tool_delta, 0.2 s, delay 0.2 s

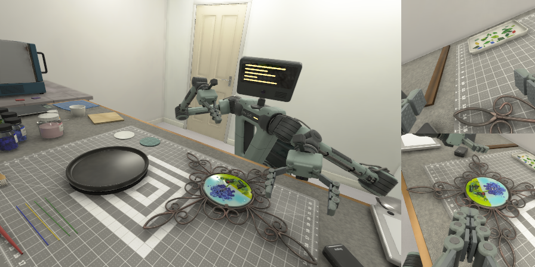R 96 232 731, 36 48 -80, -92 8 -38, 0. L 253 286 326, -46 31 -83, -83 19 52, 116. Camera 403, 4 39 92, 99 -11 0

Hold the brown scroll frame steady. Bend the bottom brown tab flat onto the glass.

R494506554491495501500 L494520526531480466500
